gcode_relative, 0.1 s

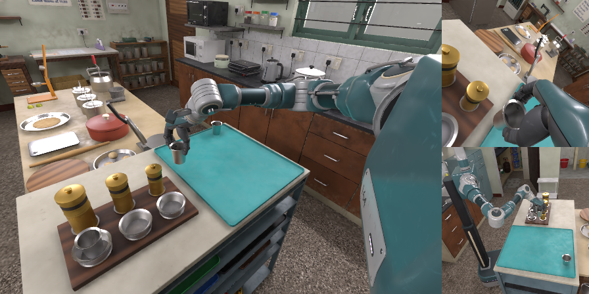R 553 -219 175, 1 1 -100, 97 -23 1, 41, tips 15 18 124, 24 74 125, 6 74 125, -10 43 56, -22 41 51. Base. Camera 207 234 559, 33 -76 -56, -90 -43 5

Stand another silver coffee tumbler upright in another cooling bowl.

G91 G1 X-3.4 Y23.0 Z4.1 A-0.1 B-0.2 C2.5 S26.5
